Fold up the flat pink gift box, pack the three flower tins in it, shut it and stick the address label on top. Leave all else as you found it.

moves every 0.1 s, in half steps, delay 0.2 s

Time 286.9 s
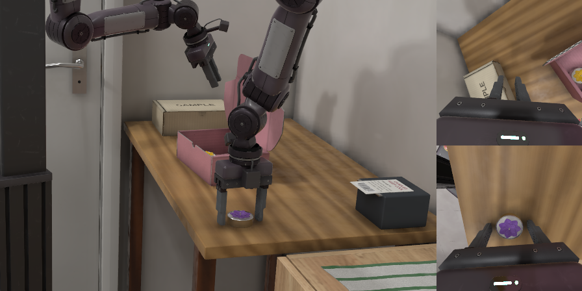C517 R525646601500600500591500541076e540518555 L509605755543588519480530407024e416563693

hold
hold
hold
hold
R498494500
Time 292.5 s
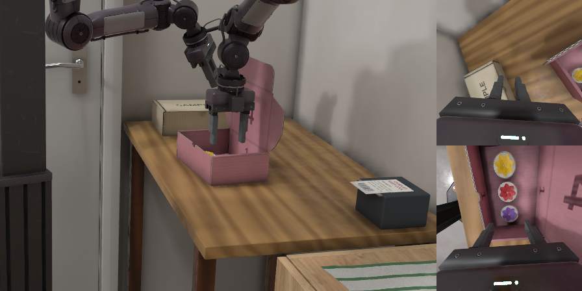C517 R518624675500600500591500541065e537520612 L509605755543588519480530407024e416563693

hold
R500500498
L502498496
R504500496 L504498496 B498502500
R508498494 L506496496 B496504499
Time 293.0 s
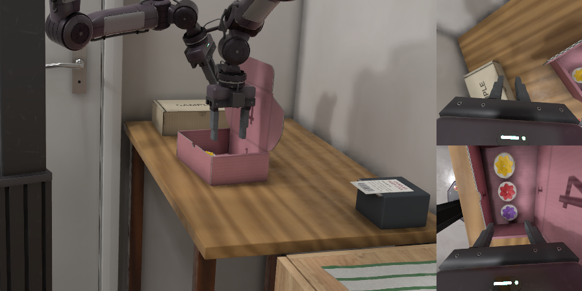C517 R518623675500600499591500541065e537519612 L509605755543588519480530407024e416563693

R512498495 L508496496 B495505499
R512498497 L510498494 B494506499
R518498497500498500500 L514500495 B493508498
R522498495 L518498495 B492509498
R524498495 L520498495 B491510498
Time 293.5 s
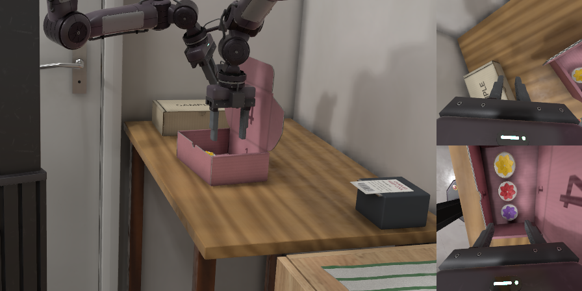C517 R518623674500600499591500541065e535519612 L509605755543588519480530407024e415563695

R524498495 L520498495500498500500 B490510497
R524498495 L522498495 B490511497
R526498493500498500500 L522496493 B490511497
R528498493 L522496493 B489511497
R526500495 L524498493500498500500 B489511497
